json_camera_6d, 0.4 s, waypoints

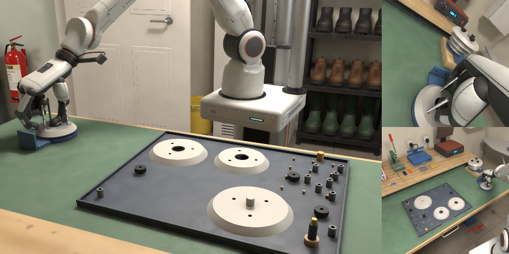R -405 4 1105, -9 95 29, -68 15 -72, 15, tips 25 40 155, 25 93 157, 9 61 100, -14 57 88, -30 56 80. Base. Camera 1263, 0 -93 -36
{"arm": {"position": [-0.405, 0.004, 1.105], "rotation": [0.727, 0.262, -0.635, -0.680, 0.149, -0.718], "gripper": 0.015, "thumb": [0.025, 0.040, 0.155], "index": [0.025, 0.093, 0.157], "middle": [0.009, 0.061, 0.100], "ring": [-0.014, 0.057, 0.088], "little": [-0.030, 0.056, 0.080]}, "base": [0.000, 0.000, 0.000]}

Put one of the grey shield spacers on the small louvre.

{"arm": {"position": [-0.405, 0.003, 1.104], "rotation": [0.727, 0.262, -0.635, -0.680, 0.149, -0.718], "gripper": 0.016, "thumb": [0.025, 0.040, 0.155], "index": [0.025, 0.092, 0.157], "middle": [0.009, 0.061, 0.106], "ring": [-0.014, 0.056, 0.092], "little": [-0.030, 0.055, 0.084]}, "base": [0.000, 0.000, 0.000]}
